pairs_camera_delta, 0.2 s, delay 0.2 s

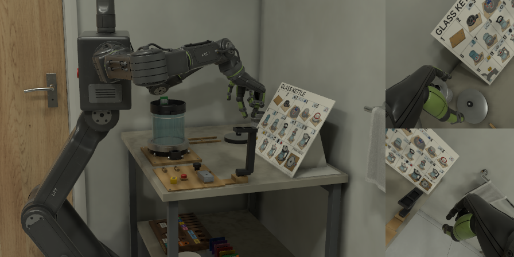R 174 -46 1715, -1 97 24, 94 -7 33, 3, tips 15 34 124, 16 60 126, 7 43 74, -10 40 66, -21 39 59. L 204 -128 2344, -3 97 25, -100 -4 4, 86, tips 16 4 124, 23 -96 127, 6 -98 125, -10 -40 66, -21 -39 59. Base. Camera 623, 0 -97 -24

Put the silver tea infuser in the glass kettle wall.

R: position x=+0 y=+0 z=+0 rotation rx=+0.0 ry=+0.0 rz=+0.1 grip=-1 thumb thumb_x=+0 thumb_y=+0 thumb_z=+0 index index_x=+0 index_y=+0 index_z=+0 middle middle_x=+0 middle_y=+0 middle_z=+0 ring ring_x=+0 ring_y=+0 ring_z=+0 little little_x=+1 little_y=+0 little_z=-1 | L: position x=+61 y=+15 z=+77 rotation rx=+0.2 ry=-11.6 rz=-3.3 grip=-1 thumb thumb_x=-1 thumb_y=+0 thumb_z=+0 index index_x=+0 index_y=-4 index_z=-2 middle middle_x=+0 middle_y=+2 middle_z=+0 ring ring_x=-1 ring_y=+0 ring_z=+0 little little_x=+0 little_y=+0 little_z=+1 | base forward=+0 left=+0 turn_left=+0.0
